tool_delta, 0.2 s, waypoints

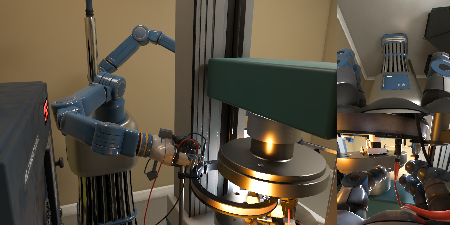R 64 270 632, 95 25 17, -16 -7 99, 23, tips 0 -22 116, 14 26 117, -15 20 117. L 131 272 1498, 0 100 0, 36 0 -93, 115, tips 0 72 116, 15 -71 117, -15 -71 117. Camera 292, 0 25 97, 100 0 0

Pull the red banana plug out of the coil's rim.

R501500500501500501498t500500500i501496501m500499500 L500500499
